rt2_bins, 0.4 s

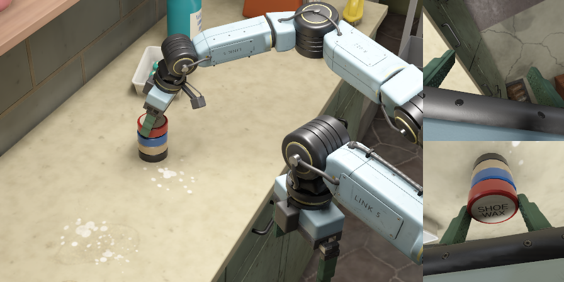R 398 -698 97, 23 -25 -94, 72 70 -1, 70. L 419 -49 289, 0 0 -100, 0 100 0, 110. Camera 881 540 1078, -36 -70 -62, -90 44 2

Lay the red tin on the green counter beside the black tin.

0 95 100 146 128 128 128 128 128 128 128 128 128 128 0
